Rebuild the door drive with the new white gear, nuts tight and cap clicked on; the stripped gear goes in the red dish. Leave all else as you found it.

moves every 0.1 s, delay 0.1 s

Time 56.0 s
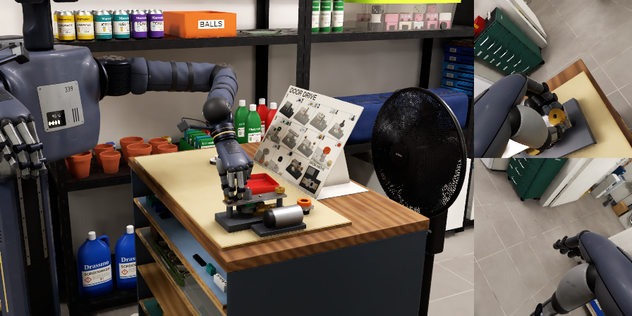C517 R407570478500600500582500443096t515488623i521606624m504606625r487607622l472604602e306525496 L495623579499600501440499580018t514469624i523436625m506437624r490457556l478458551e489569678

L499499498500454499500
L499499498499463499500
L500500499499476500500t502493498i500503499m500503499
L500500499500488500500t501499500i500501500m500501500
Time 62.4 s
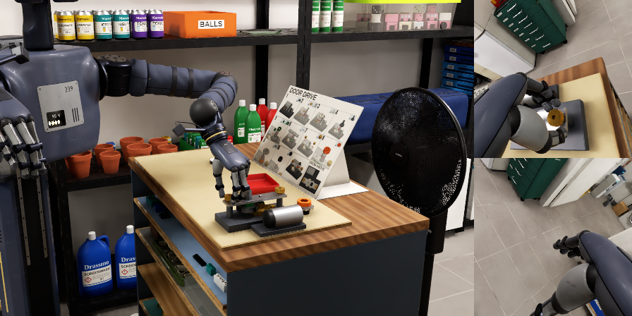C517 R407570478500600500582500443096t515488623i521606624m504606625r487607622l472604602e306525495 L495623579499600501440499580031t515476624i524430625m506430625r490459562l478460555e488567679

Re500500501 L500500500499539500500r500500502l501500504e499475507
L501499500499537500500r500500502l500500502
L502498500499535501500r500500502
L501499500500536501500r500500502
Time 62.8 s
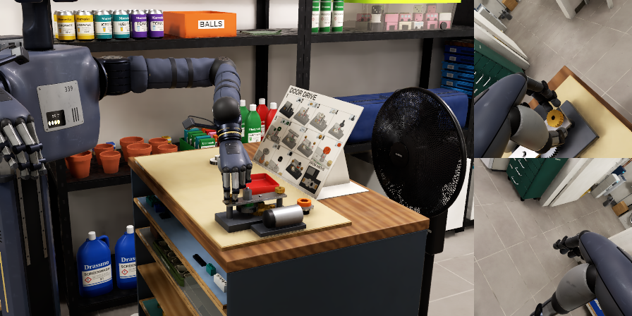C517 R406570478500600500582500443096t515488623i521606624m504606625r487607622l472604602e306525496 L495623579500600501493499600031t515476624i524430625m506430625r490460564l479461559e488560681

L500500500500538500500
L500501500499540500500
L500500500500544500500
L500500500500551500500e509508461
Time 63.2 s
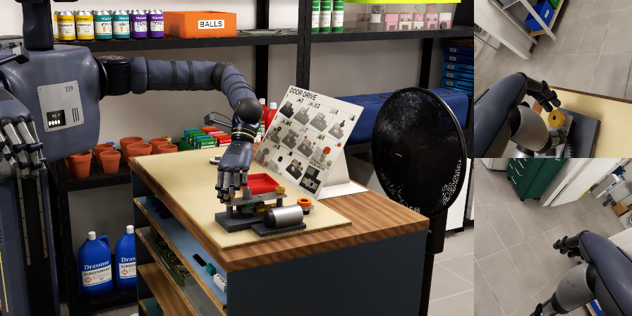C517 R407570478500600500582500443096t515488623i521606624m504606625r487607622l472604602e306525496 L495623579500600500541500591031t515476624i524430625m506430625r490460566l478461560e490564676

L500500499500556500500
L500500499500558500500e507502444
L500501500501558500500
L500500500501556500500e499497449
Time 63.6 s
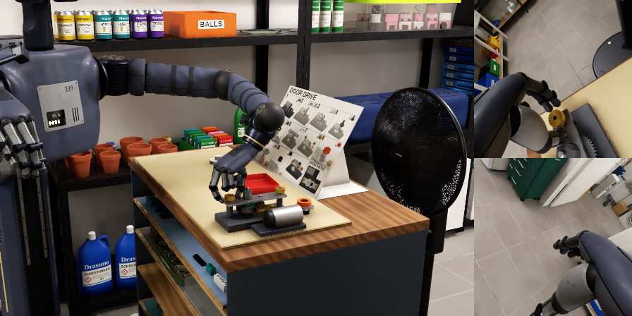C517 R407570478500600500582500443096t515488623i521606624m504606625r487607622l472604602e306525496 L495623579500600499597501524031t515476624i524430625m506430625r490460566l478461560e493566651

L500500500501548500500t500493500i500505500m500505500
L500499500501536499500t500490500
L500500501501522499500t500496500i500505500m500505500
L500500501501510499500t500502500i500505500m500505500
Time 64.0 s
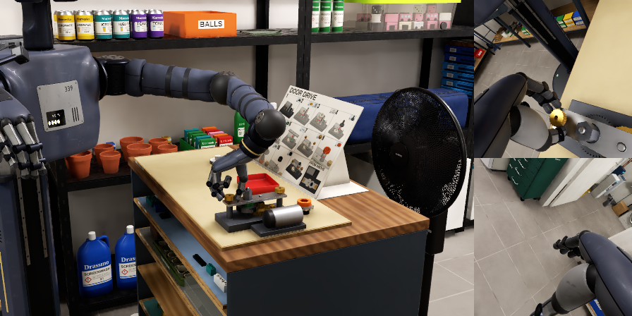C517 R407570478500600500582500443096t515488623i521606624m504606625r487607622l472604602e306525496 L495623579499600500593501462023t516473625i524434625m506434625r490460566l478461560e492566638

Lt499498499i500501500m500501500
Lt500492498i499501499m500501499r500500499l500500499
Lt500489498i499502499m500502499r500500497l501500497
L501500500500496500500m500502499
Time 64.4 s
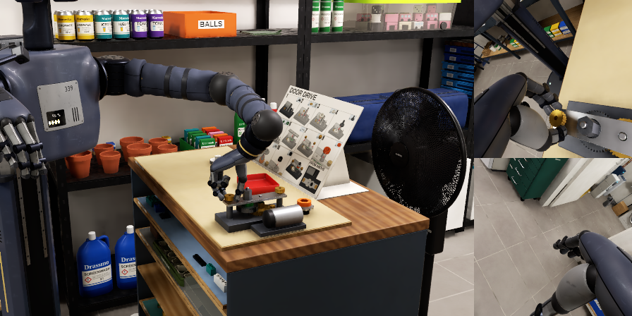C517 R407570478500600500582500443096t515488623i521606624m504606625r487607622l472604602e306525496 L495623579499600500591501458021t516473624i523437625m506437625r490460565l478461559e492566637

L500500500500487500500t500490498i500503499r500500497l501499497e501498510
L499500501500474499500t500490498i499505499m500503499r500500497l501499497
L499500501500460499500t501489497r500500497
L499500501500450500500t502487496m500504498r500500497l500500498e502502545
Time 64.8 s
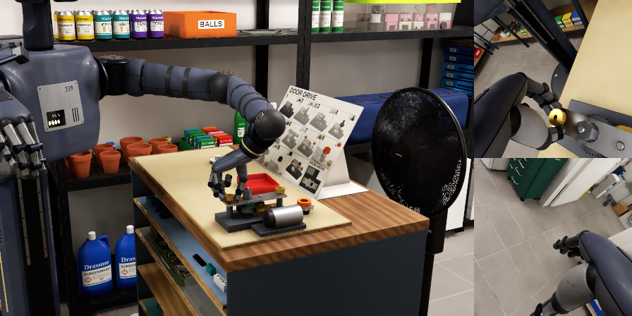C517 R407570478500600500582500443096t515488623i521606624m504606625r487607622l472604602e306525496 L495623579500600500599500484019t514471625i524437625m506437625r490460561l479460555e493566645

L500500501500444500500t503486496i499505498r500499497l500500498
L499500500500442500500t504485496m499504498l500500498
L499500500499441500500t504486496i499506498r500499498l500499498e493496554
L499499501499444500500
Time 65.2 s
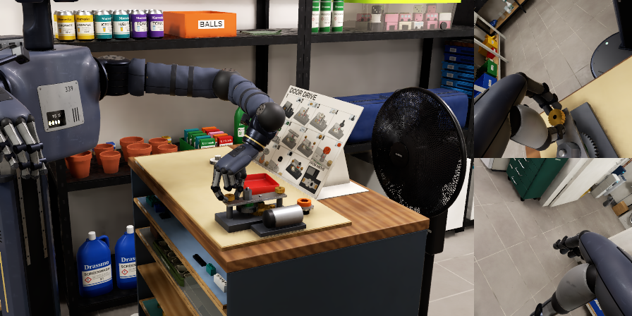C517 R407570478500600500582500443096t515488623i521606624m504606625r487607622l472604602e306525496 L495623579500600501579499562018t514471624i523437625m506438624r490459558l479460552e492565667

L499499500499452500500e492484536
L499499500499458500500r499499499l500499499
L499499500499461499500
L499499500499463499500
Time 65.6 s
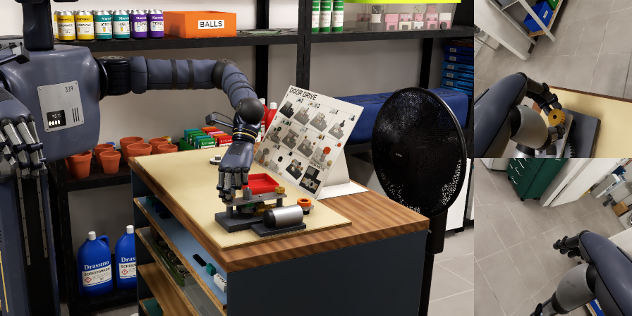C517 R407570478500600500582500443096t515488623i521606624m504606625r487607622l472604602e306525496 L495623579499600501520499598018t514470624i523437625m505437624r490458556l478459551e489560679

L498499499500465500500
Re499500500 L498500499500465500500e498510504
L498500499500462499500e499526500
L499499499500458499500e501532493
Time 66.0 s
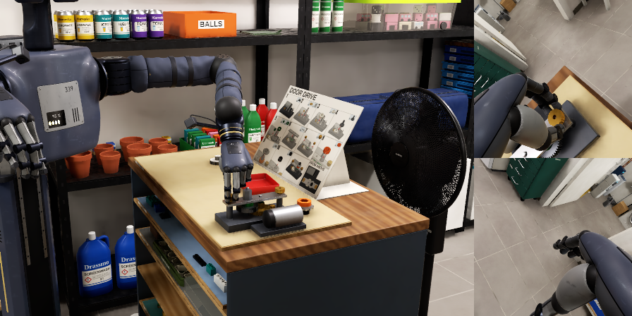C517 R407570478500600500582500443096t515488623i521606624m504606625r487607622l472604602e306525496 L495623579499600501468499595018t514470624i523437625m505437624r490458556l478459551e488563681

L499499499500454499500e504528482
L499499499500450499500
L500499499500454499500
L500499499500464499500
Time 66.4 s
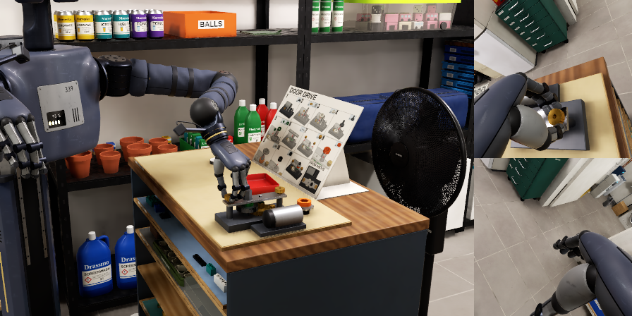C517 R407570478500600500582500443096t515488623i521606624m504606625r487607622l472604602e306525496 L495623579499600500415499553018t514470624i523436625m505437624r490458556l478459551e490572670

L500499499500476499500t503493498i500504499m500503499
L500499499500488499500t500499500i500501500m500501500
Lt500501500i500498500m500499500
L500499499501500500500t500502500i500497500m500497500
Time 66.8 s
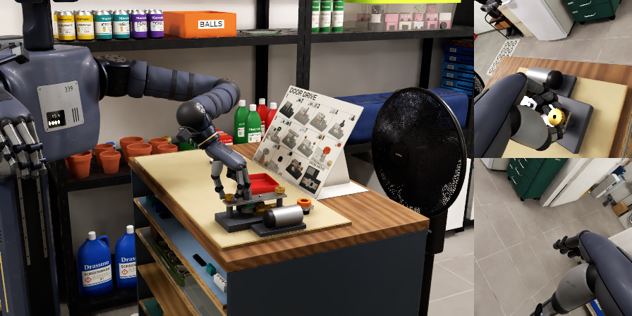C517 R407570478500600500582500443096t515488623i521606624m504606625r487607622l472604602e306525496 L495623579500600499403500526020t514471624i524436625m505436625r490458556l478459551e491574665

L500499500501506500500t500503500i500496500m500496500
L500500500500514500500t500503500m500496500
L500500500500526500500t501503500i500498500r500501502l500501501e497490524
L500500501500540500500t501503500i500498500r500500504l500501503
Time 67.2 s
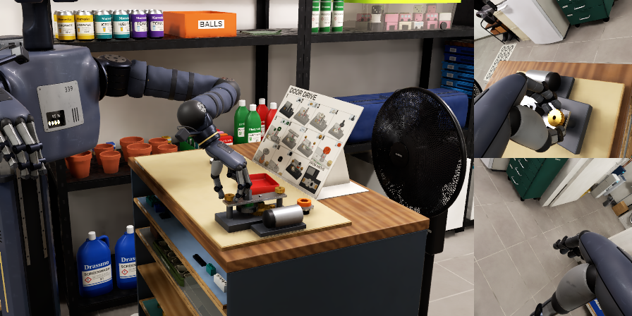C517 R406570478500600500582500443096t515488623i521606624m504606625r487607622l472604602e306525496 L495623579499600500408499540027t514474624i524432625m505432625r490458556l478459551e490572669

L500500501500547500500m501499500r500501503
L500500501499547500500r500501506l501501505e493480528
L500500501499545500500e497469517
L501499500499541501500r500500504l500500503e499473508
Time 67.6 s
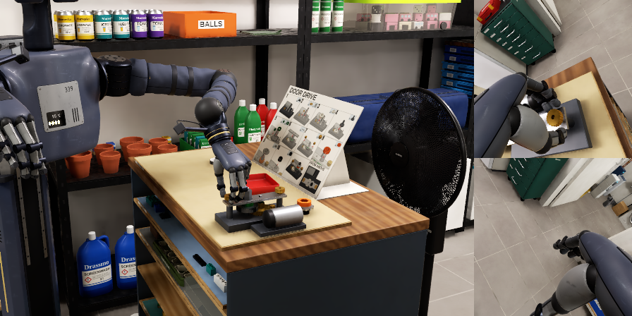C517 R407570478500600500582500443096t515488623i521606624m504606625r487607622l472604602e306525496 L495623579500600501453499588031t514476624i524430625m506431625r490460562l478460556e488564681

L502499500499537501500r500500502l500500502
L502499500499536500500m500499500r500500502
L500501501499536500500
L500499500499538500500l501500501
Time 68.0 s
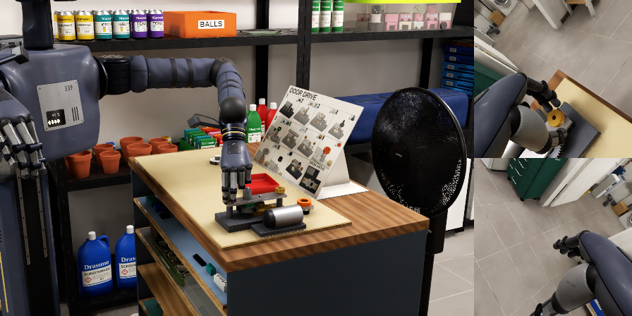C517 R406570478500600500582500443096t515488623i521606624m504606625r487607622l472604602e306525496 L495623579500600501507499600031t514477624i524430625m506430625r490460566l478460558e489562679

L500500500500540500500
L500500499500545500500e509507468
L500500499500552500500
L500500500500557500500
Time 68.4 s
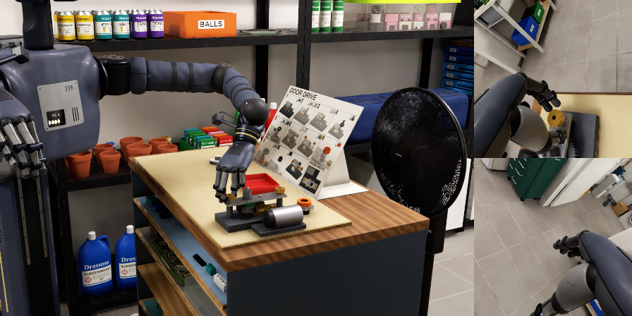C517 R406570478500600500582500443096t515488623i521606624m504606625r487607622l472604602e306525496 L495623579500600500565500576032t514477624i524430625m506430625r490460566l479460559e492565667

L500500500501558500500e506503445
L500501500501557500500
L500500500501555500500e499497449
L500500500501547500500t501492500i500508500m500507500
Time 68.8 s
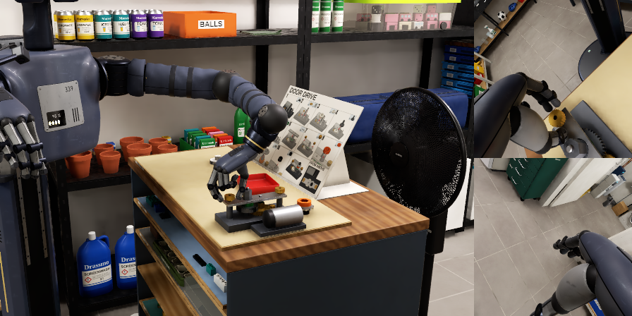C517 R407570478500600500582500443096t515488623i521606624m504606625r487607622l472604602e306525496 L495623579499600499600501502032t514477624i524430625m506430625r490460566l479460559e493566645

L500499500501535499500t501498500i500501500m500500501
L500500501501521499500t501493499i500503500m500502500r500500499l500500499
L501500501501509499500t500489497i499503498m500503498r500500497l500500497
Lt500486496i499506498m500506497
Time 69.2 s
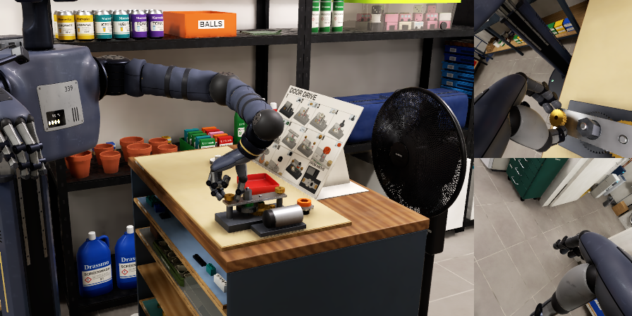C517 R407570478500600500582500443096t515488623i521606624m504606625r487607622l472604602e306525496 L495623579499600500591501458025t516473624i524434625m506432625r490460566l479460559e492566637

Lm500504499r500500497l501500498
Lt501488497i500504499m500503500r500500497l501499498
L499500501500495499500l501499498
L499500501500486499500i499505499r500500497l500500498e502499510
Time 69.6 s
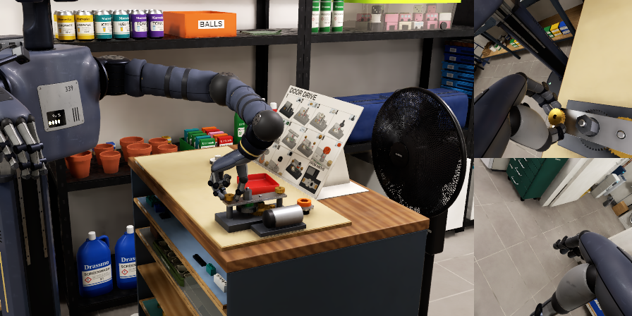C517 R407570478500600500582500443096t515488623i521606624m504606625r487607622l472604602e306525496 L495623579499600500591501458019t516471624i524436624m506436624r490460562l479460555e492566637

L499500501500472500500t501487497m500503499l500500498
L499500501500458500500r500499497l500500498e503502535
L499500501500449499500l500499498
L498500501500443499500r500499498e500501552
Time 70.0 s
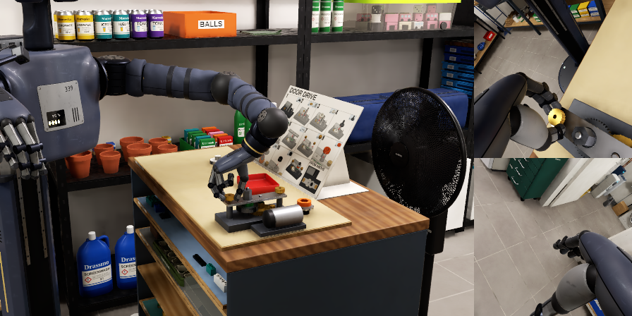C517 R407570478500600500582500443096t515488623i521606624m504606625r487607622l472604602e306525496 L495623579500600500600500504019t514470624i523436624m507437624r490459558l479460553e493566650

L498500500500441500500r500499498l500499499
L499500500499441500500l500499499e493494553
L499500500499444500500
L499500500499451500500t504487496r500499499e492485535
